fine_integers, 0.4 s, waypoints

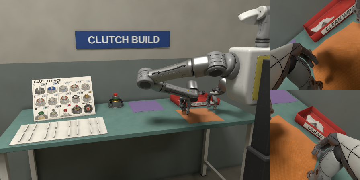R 454 -18 54, 0 1 -100, 100 1 0, 47, tips 13 19 134, 25 82 136, 7 83 136, -11 43 71. L 455 189 40, 0 0 -100, -100 5 0, 47, tips 13 -19 134, 26 -82 135, 7 -83 135, -11 -43 71. Base. Camera -843 885 564, 94 -23 -25, -24 -97 0
45436,-1819,5418,-22076,-22263,-159,4713,1336,1898,13439,2546,8211,13591,691,8252,13551,-1084,4331,7145,45525,18934,3959,-21609,22782,-48,4740,1336,-1880,13408,2613,-8212,13530,661,-8268,13525,-1070,-4346,7146,0,0,0

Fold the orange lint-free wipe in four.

44424,-1738,2959,-22784,-21675,61,4730,1335,1908,13438,2545,8216,13588,689,8257,13547,-1086,4330,7154,45556,18937,2908,-21608,22792,-47,4751,1331,-1937,13420,2617,-8218,13528,659,-8286,13530,-1071,-4375,7174,3,-6,2
